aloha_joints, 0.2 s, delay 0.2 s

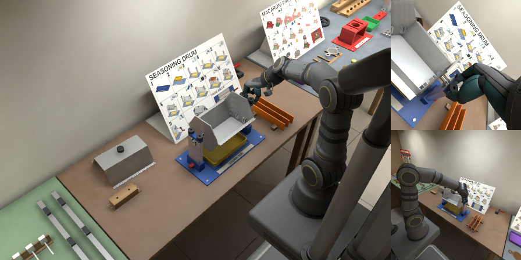R joints 17 1 -12 119 37 35 -61, 446 -136 186, -1 0 -100, 100 10 -1, 8, tips 12 25 104, 13 55 105, 6 37 55. Torso joints 518. Base. Camera -169 741 1116, 50 -48 -72, -70 -72 -1
[0.302, 0.021, -0.213, 2.071, 0.653, 0.613, -1.071, 0.10, 0.012, 0.025, 0.104, 0.013, 0.055, 0.105, 0.006, 0.037, 0.055, 0.518, 0.000, 0.000, 0.000]

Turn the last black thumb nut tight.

[0.318, -0.058, 0.018, 2.156, -0.361, 0.444, 0.539, 0.00, 0.014, 0.037, 0.101, 0.015, 0.042, 0.101, 0.006, 0.037, 0.053, 0.518, 0.000, 0.000, 0.000]
